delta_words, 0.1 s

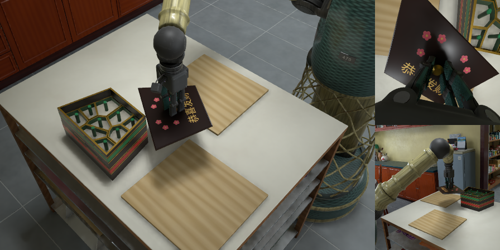R -44 851 851, 1 100 1, -62 0 78, 23. Base. Camera 1049, 0 74 67, 100 0 0

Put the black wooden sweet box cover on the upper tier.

R left 56 down 1 near 6 ccw 9 close 23 B500500500
